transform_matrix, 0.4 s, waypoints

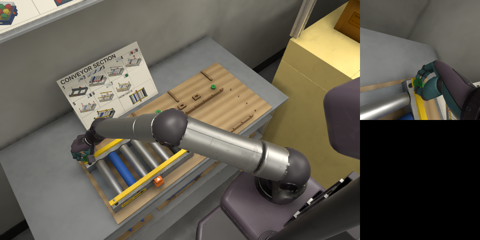R 630 441 136, 0 0 -100, 63 77 0, 18, tips 15 32 123, 24 66 125, 6 64 125, -10 42 56, -22 42 51. Base. Camera 8 420 1130, 44 -33 -83, -61 -79 -1
matrix: -0.774 0.633 0.000 0.630 0.633 0.774 0.002 0.441 0.001 0.001 -1.000 0.136; gripper: 0.018; thumb: 0.015 0.032 0.123; index: 0.024 0.066 0.125; middle: 0.006 0.064 0.125; ring: -0.010 0.042 0.056; little: -0.022 0.042 0.051
base: 0.000 0.000 0.000

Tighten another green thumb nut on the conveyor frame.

matrix: -0.514 0.858 -0.003 0.629 0.858 0.514 0.001 0.441 0.002 -0.002 -1.000 0.134; gripper: 0.003; thumb: 0.019 0.056 0.114; index: 0.022 0.052 0.120; middle: 0.006 0.053 0.120; ring: -0.010 0.043 0.055; little: -0.021 0.041 0.051
